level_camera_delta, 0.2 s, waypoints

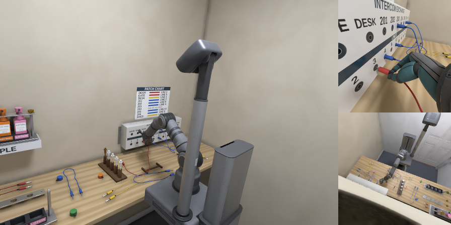R -107 676 1440, -43 77 47, 74 0 67, 0, tips 12 32 105, 14 45 106, 6 36 61. Base. Camera 777, 3 26 96, 99 -11 0

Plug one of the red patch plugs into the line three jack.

R491499510500500500500t502519492i504478490m500500497 B500500500
